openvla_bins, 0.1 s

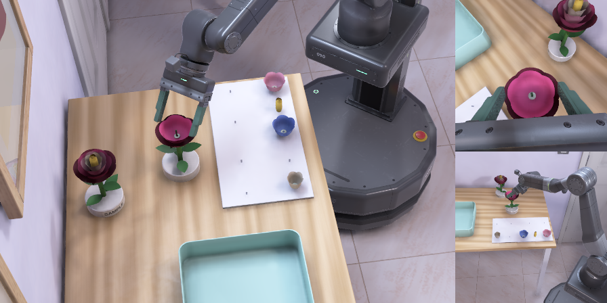R -117 -63 1718, -29 92 27, -87 -37 32, 82. Camera 1477, -4 -61 -79

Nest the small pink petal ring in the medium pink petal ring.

133 121 128 128 126 126 161
